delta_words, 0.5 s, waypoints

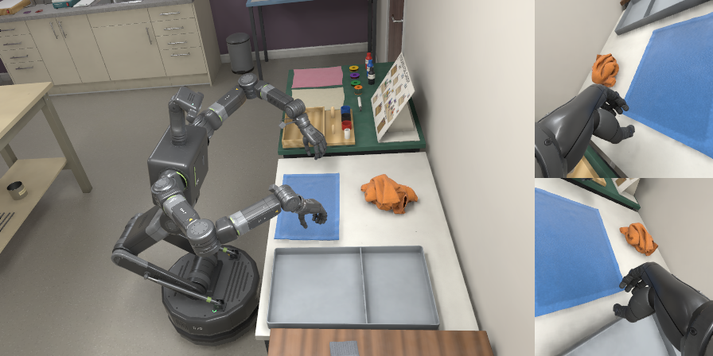R 8 1189 1237, 0 100 0, 78 0 62, 33, tips 15 23 125, 21 70 125, 4 70 125, -12 71 121, -28 74 109. L 53 1191 1667, 0 100 0, -67 0 74, 31, tips 16 -24 125, 21 -69 126, 4 -70 125, -13 -71 121, -27 -72 109. Base. Camera 1305, -8 61 79, 99 13 0

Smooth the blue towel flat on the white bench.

R left 16 down 26 away 22 ccw 16 close 12t501506499i500496500m500497500r500498500l500498500 L left 12 down 26 near 3 cw 18 close 3t499499500i500500499m500502500r500502500l500502500 B500500500
